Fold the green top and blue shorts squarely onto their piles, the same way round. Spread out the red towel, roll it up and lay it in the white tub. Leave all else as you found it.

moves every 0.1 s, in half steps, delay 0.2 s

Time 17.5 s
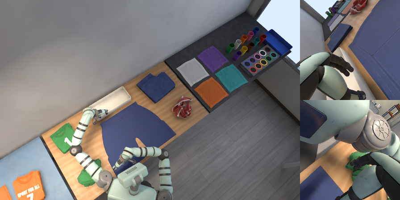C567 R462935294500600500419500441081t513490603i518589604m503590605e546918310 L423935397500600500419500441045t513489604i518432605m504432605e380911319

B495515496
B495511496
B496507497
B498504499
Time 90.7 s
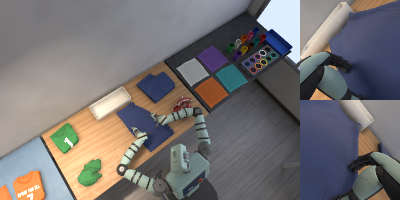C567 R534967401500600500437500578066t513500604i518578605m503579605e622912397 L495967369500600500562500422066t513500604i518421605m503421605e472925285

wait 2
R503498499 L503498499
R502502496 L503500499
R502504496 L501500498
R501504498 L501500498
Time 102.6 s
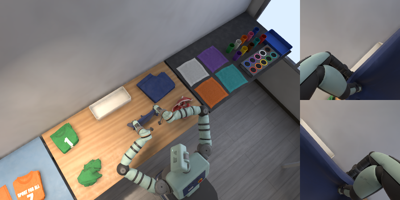C567 R530913406476592530441461571003t513521604i518537604m504538605e628892393 L491912374475592530558539429002t514476604i518462604m504461606e474902284

R486450520512500511500 L486448520514500512500
R485450521512500511500 L486450520514500512500
R485450521514500512500 L485450521514500512500
R490462515512500508500 L487462516512500508500
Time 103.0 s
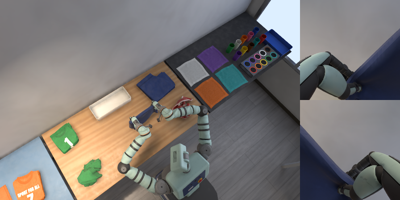C567 R526902411468587539445450567003t513522604i518537604m504538605e626891392 L487902379468587538555550433002t514475604i518461604m504461606e476900287

R497480505 L496480504
hold
R502496496i496478486
hold
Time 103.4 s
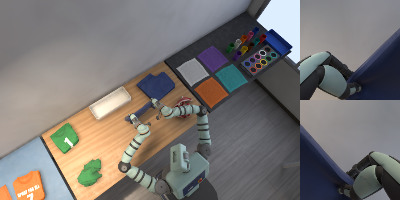C567 R524896415465583544447444564003t513522604i518537604m504538605e624890392 L484896383464583543552556436002t514475604i518461604m504460606e477900288

hold
hold
B502497500
B507491500
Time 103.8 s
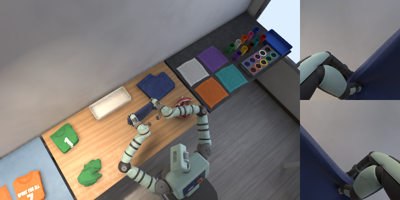C567 R524896414465583544448444564003t513522604i518537604m504538605e624890392 L484896383464583543552556436002t514475604i518461604m504460606e477900288

B514482500
L505500507 B521473499
B528465499
B533459499
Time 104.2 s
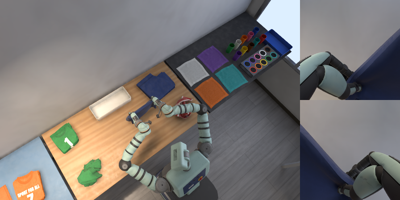C567 R525895420465582544447443563003t513522604i518537604m504538605e625891397 L486896388464583544552556436002t514475604i518461604m504460606e478900293

B536454499
B538451498
B539450498
B539450498
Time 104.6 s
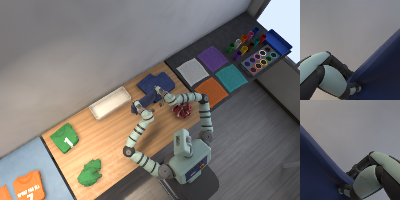C567 R532896445465583544448444564003t513522604i518537604m504538605e632891419 L492896413464583543552556436002t514475604i518461604m504460606e484900316

B538452499
B536455499
B531460499
B525468499
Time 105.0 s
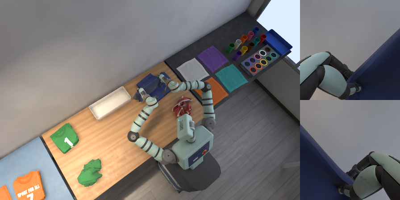C567 R540896472465583544448444564003t513522604i518537604m504538605e639891446 L500896441464583543552556436002t514475604i518461604m504460606e491900343

B520475499
B513483499
B506493500
hold
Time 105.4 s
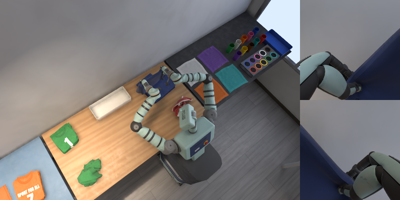C567 R545896489465583544448444564003t513522604i518537604m504538605e645890464 L505896458464583544552556435002t514475604i518461604m504460606e496899362

hold
hold
hold
hold
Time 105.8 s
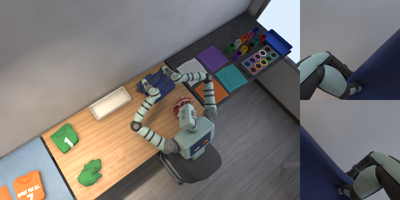C567 R545896489465582545448443564003t513522604i518537604m504538605e645890466 L505896458465583544552556436002t514475604i518461604m504460606e496899364

hold
hold
hold
hold
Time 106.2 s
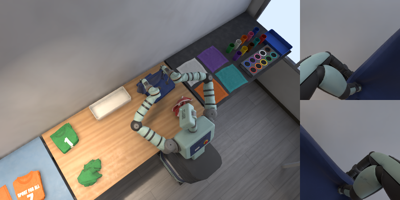C567 R545896490465583544448444564003t513522604i518537604m504538605e645891466 L505896459465583544552556435002t514475604i518461604m504460606e496900364

hold
hold
R497498519504498502500 L498498517504498502500
R493500541504498504500 L495500536504498504500
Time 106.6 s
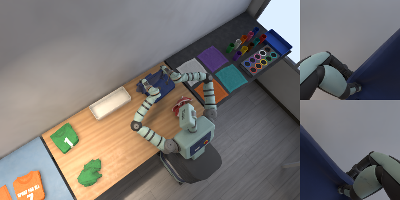C567 R545896490465583544448444564003t513522604i518537604m504538605e645891466 L505896458465583544552556435002t514475604i518461604m504460606e496900364

R491504549506498505500 L495504545506498505500
R491504549506496505500 L495504545506496505500
R492502547506496505500 L494502542506496505500
R492500547508496506500 L495500540508498506500
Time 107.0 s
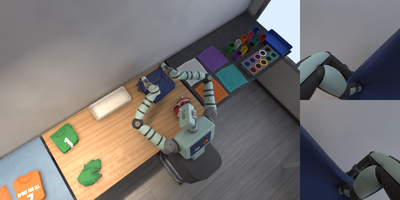C567 R543897499462580546449440562003t513522604i518537604m504538605e645893467 L504897467462580546551560438002t514475604i518461604m504460606e499901369

R492502547508496506500 L495500540508498506500
R490502546506498505500 L494502542506496505500
R490502546506498505500 L494502542506496505500
R492502547506496505500 L494502542508498506500
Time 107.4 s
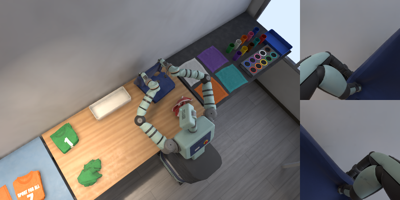C567 R541898510458576549449436557003t513522604i518537604m504538605e644898469 L502898477457577548550564442002t514475604i518461604m504460606e504903376

R492500547505496507500e482510500 L494500542508498506500
R490500546507496508500 L495500540508496506500
R491500545508498506500 L495500540508496506500
R492504543506498505500 L494504538507498504500
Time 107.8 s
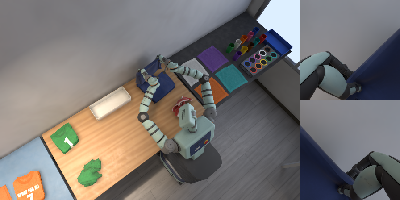C567 R538899522453573550451431554003t513522604i518537604m504538605e641900469 L500899488453573550549569446002t514475604i518461604m504460606e510904383

R495510524 L496508521
R501512503 L501514503
R504512493502500501500 L504516493502500501500e497508501
R505516491 L503516490
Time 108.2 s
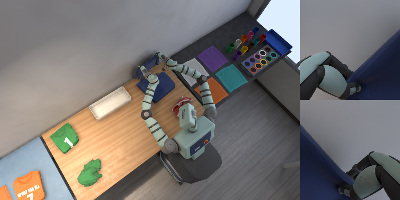C567 R536902530451570552452428551003t513522604i518537604m504538605e637903469 L499902495451570552548571449002t513475604i518461604m504460606e516905388

R504518493 L502516492
R504516493 L504516493
R508516488498500499500 L508516488
R513512482 L513514482498500499500
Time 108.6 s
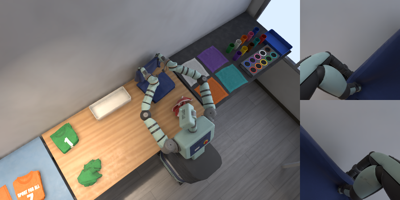C567 R537906529450569552452428550003t513522604i518537604m504538605e639906470 L500906494451570552548572450002t513475604i518461604m504460606e515907387

R516512481499500497500 L515512479496500498500
R516514481499500497500 L515512479
R514514480496500498500 L514514480499500497500
R516514481 L514514480497500496500
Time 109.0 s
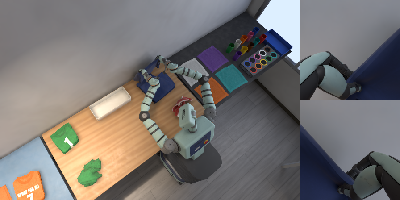C567 R539910526452571551451429551003t513522604i518537604m504538605e643908471 L503910491451571551549571448002t513475604i518461604m504460606e512909386

R516514481499500497500 L514514480
R516514481497500496500e511500501 L516514481499500497500
R517516480 L517518480497500496500
R519520476497498496500 L519522476
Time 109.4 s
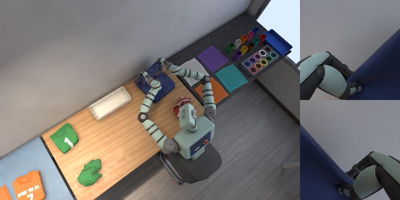C567 R543914523453572550450431553003t513522604i518537604m504538605e647910472 L506914488452572550550569448002t513475604i518461604m504460606e510912385

R521524477 L521524477496500498500e495512497
R519524476496500498500 L518524478
R521524477 L519524476497498496500
R519524476497500496500 L520524474497498496500
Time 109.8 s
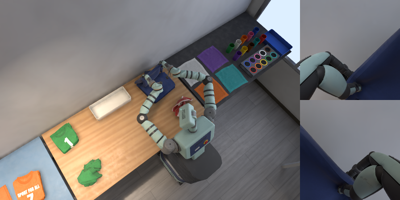C567 R547920518454574548449433554003t513522604i518537604m504538605e652910472 L510920483454574549551567446002t513475604i518461604m504460606e508915383

R521524477497500496500 L521524477497500496500
R519524476497500496500 L521524477497500496500
R521524477497500496500 L519524476496500498500
R521524477 L519524476496500498500
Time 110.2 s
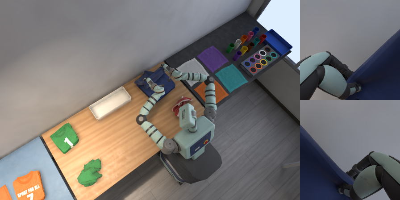C567 R551926514455576547447435555003t513522604i518537604m504538605e657912472 L515926479456576547553565445002t513475604i518461604m504460606e507919382

R518522478497500496500 L521526477496500498500e499514497
R518524478 L521524477497500496500e499512497
R521524477496500498500 L519524476497500496500
R521524477496500498500 L519524476497500496500
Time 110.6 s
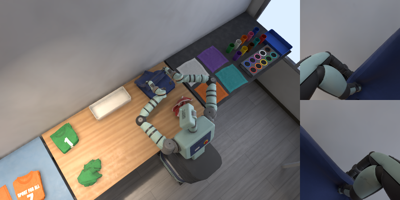C567 R556932509457578545446438557003t513522604i518537604m504538605e662914472 L519933474457578545554562443002t513475604i518461604m504460606e506923381

R518522478497500496500 L518524478497500496500
R518524478497500496500 L517524480496500498500
R518524478496500496500e510500498 L517524480495500497500
R517524480496500496500 L518524478496498496500
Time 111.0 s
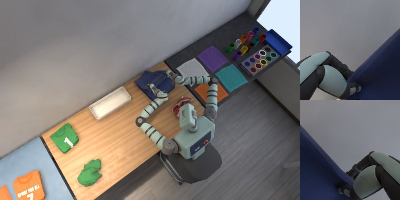C567 R560939505459580544445440558003t513522604i518537604m504538605e666916472 L523939470459580544555560442002t513475604i518461604m504460606e505927380

R517524480497500496500 L518524478496498496500
R517524480496500496500 L517524480496500496500e501514498
R517522480496500496500 L518522478497500496500e499512497
R518522478496500496500 L518524478497500496500
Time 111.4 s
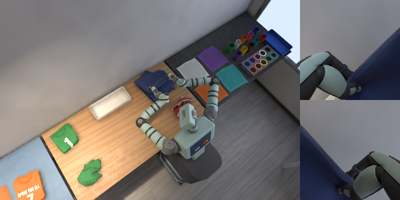C567 R564945500461582541443443560003t513522604i518537604m504538605e669916471 L527945465461583541557556440002t513475604i518461604m504460606e506932380

R518524478496498496500 L517524480496500496500
R516522481497500496500 L516522481496500496500i496523485
R511512488497500496500 L512512486
R504500493
